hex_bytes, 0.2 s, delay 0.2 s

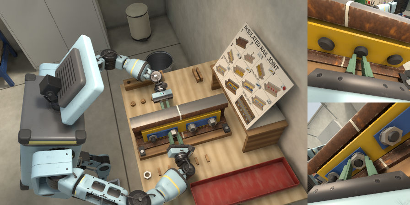R -39 1216 705, -23 0 97, 87 45 20, 35. L -69 1219 847, 22 42 -88, -97 -1 -25, 16. Base. Camera 1316, -9 79 60, 99 12 0

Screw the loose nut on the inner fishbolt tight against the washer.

8097F6809807804D37BFA800800800800800800DA1800800800
